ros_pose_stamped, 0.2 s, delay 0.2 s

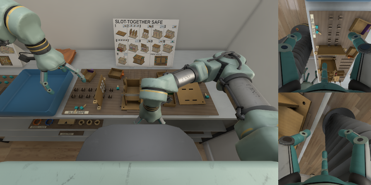R 290 -42 67, 0 0 -100, -100 2 0, 85, tips 0 -51 147, 43 25 147, -44 26 147. L 426 324 198, 0 0 -100, 87 50 0, 134, tips 0 75 147, 65 -37 146, -65 -37 146. Base. Head 0 54. Camera 98 2 563, 58 0 -82, 0 -100 0
right_pose: {position: {x: 0.2900, y: -0.0424, z: 0.0665}, orientation: {x: 0.701, y: -0.714, z: 0.002, w: 0.000}}
right_gripper: {position: 0.0852}
right_thumb: {thumb_x: 0.0000, thumb_y: -0.0505, thumb_z: 0.1469}
right_index: {index_x: 0.0433, index_y: 0.0251, index_z: 0.1468}
right_middle: {middle_x: -0.0443, middle_y: 0.0256, middle_z: 0.1467}
left_pose: {position: {x: 0.4256, y: 0.3242, z: 0.1976}, orientation: {x: 0.501, y: 0.865, z: -0.002, w: 0.000}}
left_gripper: {position: 0.1336}
left_thumb: {thumb_x: 0.0000, thumb_y: 0.0750, thumb_z: 0.1465}
left_index: {index_x: 0.0645, index_y: -0.0375, index_z: 0.1464}
left_middle: {middle_x: -0.0647, middle_y: -0.0375, middle_z: 0.1464}
base: {forward: 0.0000, left: 0.0000, turn_left: 0.000}
head: {pan: -0.001, tilt: 0.951}

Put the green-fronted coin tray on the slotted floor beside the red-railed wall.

right_pose: {position: {x: 0.3055, y: -0.0425, z: 0.0662}, orientation: {x: 0.701, y: -0.713, z: 0.001, w: 0.001}}
right_gripper: {position: 0.1328}
right_thumb: {thumb_x: 0.0000, thumb_y: -0.0744, thumb_z: 0.1470}
right_index: {index_x: 0.0648, index_y: 0.0370, index_z: 0.1469}
right_middle: {middle_x: -0.0645, middle_y: 0.0373, middle_z: 0.1468}
left_gripper: {position: 0.1341}
left_thumb: {thumb_x: 0.0000, thumb_y: 0.0750, thumb_z: 0.1462}
left_index: {index_x: 0.0648, index_y: -0.0377, index_z: 0.1463}
left_middle: {middle_x: -0.0649, middle_y: -0.0377, middle_z: 0.1463}
base: {forward: 0.0000, left: -0.0001, turn_left: 0.000}
